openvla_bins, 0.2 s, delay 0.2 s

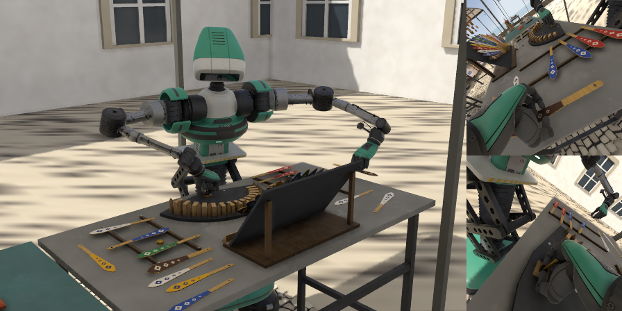R -103 156 2114, -1 91 40, 76 -25 60, 5, tips 18 32 106, 18 60 108, 7 44 69, -10 41 61, -22 41 55. L 533 70 2281, -8 93 37, 76 -18 62, 9, tips 18 -30 106, 18 -63 108, 6 -43 69, -10 -41 61, -21 -40 55. Base. Camera 757, -1 -96 -28

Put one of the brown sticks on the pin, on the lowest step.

122 99 114 128 136 131 47 128 125 128 128 132 127 128 128 131 128 128 129 128 127 130 92 124 110 125 122 123 15 128 128 128 128 128 128 128 128 128 128 128 128 128 128 128 128 128 128
